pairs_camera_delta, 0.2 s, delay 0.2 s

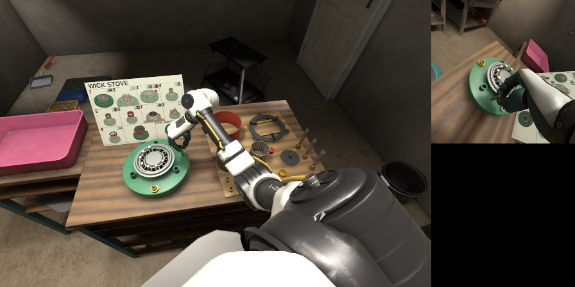R -134 14 770, -3 63 77, -96 19 -19, 1, tips 15 37 124, 23 54 125, 7 52 125, -10 42 56, -22 41 51. Base. Head -39 52. Camera 775, 0 -62 -79

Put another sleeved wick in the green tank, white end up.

position x=-68 y=+4 z=+2 rotation rx=+0.6 ry=+5.2 rz=+9.2 grip=-1 thumb thumb_x=+1 thumb_y=+11 thumb_z=-4 index index_x=-1 index_y=-6 index_z=-2 middle middle_x=+0 middle_y=-3 middle_z=-1 ring ring_x=+0 ring_y=+0 ring_z=+0 little little_x=+0 little_y=+0 little_z=+0 | base forward=+0 left=+0 turn_left=+0.0 | head pan=+0.1 tilt=+0.0
